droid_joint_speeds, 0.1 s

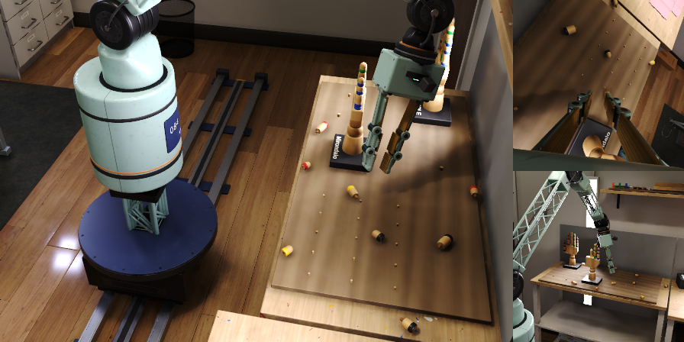R joints 14 38 98 -28 52 -107, 745 -306 101, -17 -33 -93, -90 -33 28, 32. Torso joints 12. Base. Camera 690 -1370 917, -16 75 -64, 98 21 0

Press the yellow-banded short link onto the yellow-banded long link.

[0.46, -0.11, 0.20, 0.97, -0.39, -1.43, 0.82, 0.000, 0.000, 0.000, 0.00]
